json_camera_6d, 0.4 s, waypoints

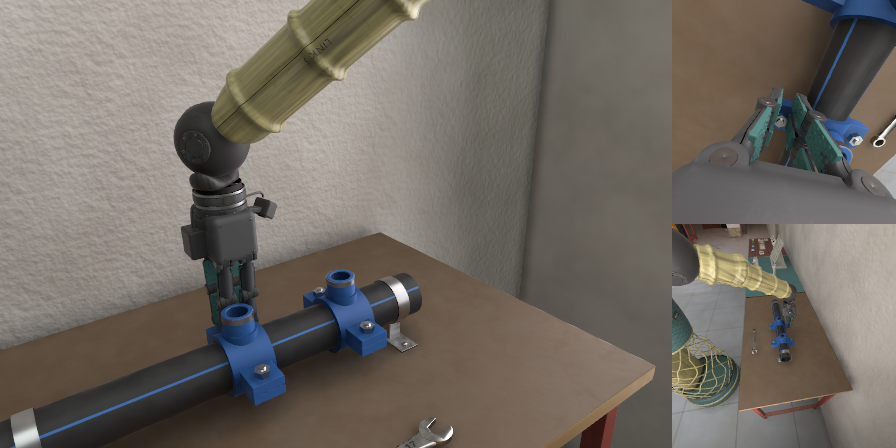R -136 116 688, 4 93 37, 56 29 -78, 16. Camera 453, -4 -93 -37
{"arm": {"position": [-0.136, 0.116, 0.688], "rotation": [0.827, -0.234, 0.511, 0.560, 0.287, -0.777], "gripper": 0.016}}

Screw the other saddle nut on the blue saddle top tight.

{"arm": {"position": [-0.134, 0.116, 0.689], "rotation": [0.833, -0.233, 0.502, 0.552, 0.285, -0.784], "gripper": 0.026}}
